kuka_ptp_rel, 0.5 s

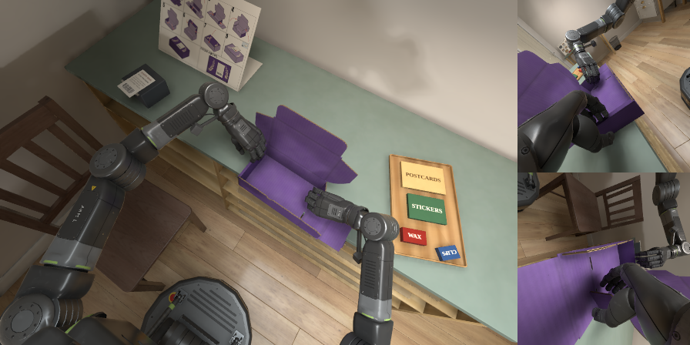R joints 75 32 -49 69 96 -74 -99, 650 -139 834, 52 21 -83, -39 92 -1, 43, tips 14 18 125, 21 76 125, 4 75 125, -12 76 121, -27 78 109. L joints 97 25 -73 45 119 -85 -74, 637 141 886, 1 -12 -99, 6 99 -12, 30, tips 15 -24 124, 21 -69 125, 4 -69 125, -13 -69 122, -27 -72 109. Torso joints 172. Base. Camera 319 -62 1602, 37 18 -91, 54 -84 5

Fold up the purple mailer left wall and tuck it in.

R: PTP_REL {A1 2.18, A2 1.69, A3 0.64, A4 3.63, A5 0.69, A6 -2.18, A7 3.65}
R: GRIP(43.0)
L: GRIP(32.8)
